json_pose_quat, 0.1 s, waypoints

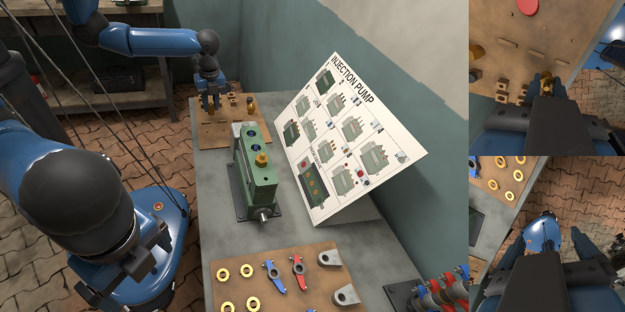R 333 -360 182, 0 0 -100, -50 -87 0, 94. L 361 243 56, 0 0 -100, -92 -39 0, 27. Base. Camera 476 -474 590, -2 67 -74, 100 7 3
{"right": {"position": [0.333, -0.360, 0.182], "rotation": [0.001, -0.966, 0.259, 0.000], "gripper": 0.094}, "left": {"position": [0.361, 0.243, 0.056], "rotation": [0.000, -0.834, 0.552, 0.000], "gripper": 0.027}, "base": [0.000, 0.000, 0.000]}

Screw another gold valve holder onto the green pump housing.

{"right": {"position": [0.332, -0.360, 0.183], "rotation": [-0.002, -0.966, 0.259, 0.001]}, "left": {"position": [0.371, 0.217, 0.077], "rotation": [0.001, -0.885, 0.465, 0.000], "gripper": 0.019}}
